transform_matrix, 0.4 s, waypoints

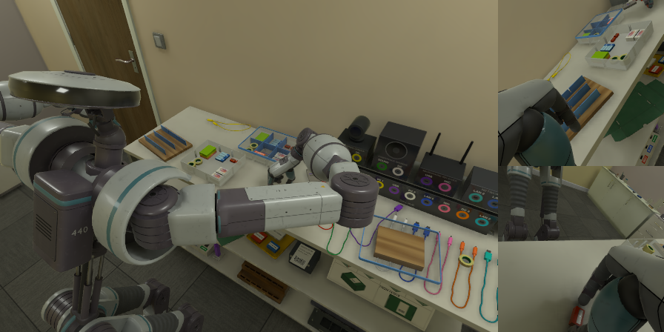R 646 -208 21, 0 1 -100, -64 76 0, 19, tips 21 31 153, 23 86 155, 9 55 93. L 391 562 162, 0 -1 -100, -87 49 0, 45, tips 21 -13 153, 21 -102 155, 9 -55 93. Base. Camera -162 -666 943, 60 46 -65, 58 -82 -5
right matrix: -0.764 -0.645 0.004 0.646 -0.645 0.764 0.005 -0.208 -0.006 0.001 -1.000 0.021; gripper: 0.019; thumb: 0.021 0.031 0.153; index: 0.023 0.086 0.155; middle: 0.009 0.055 0.093
left matrix: -0.490 -0.872 -0.004 0.391 -0.872 0.490 -0.007 0.562 0.008 0.000 -1.000 0.162; gripper: 0.045; thumb: 0.021 -0.013 0.153; index: 0.021 -0.102 0.155; middle: 0.009 -0.055 0.093
base: 0.000 0.000 0.000

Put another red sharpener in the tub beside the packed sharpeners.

right matrix: -0.764 -0.645 0.005 0.646 -0.645 0.764 0.005 -0.208 -0.007 0.001 -1.000 0.022; gripper: 0.007; thumb: 0.022 0.039 0.153; index: 0.024 0.077 0.155; middle: 0.008 0.055 0.093
left matrix: -0.490 -0.872 -0.004 0.391 -0.872 0.490 -0.007 0.562 0.007 0.000 -1.000 0.162; index: 0.021 -0.101 0.155; middle: 0.009 -0.055 0.092
